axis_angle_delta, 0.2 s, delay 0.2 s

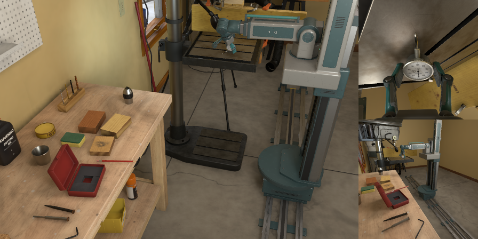R 482 -142 32, -16 -57 -81, 70 -64 32, 60. Base. Camera 174 1948 954, 25 -78 -58, -96 -29 -2

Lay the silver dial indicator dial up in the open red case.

position: 0.3 0.8 1.1; gripper: 5.0
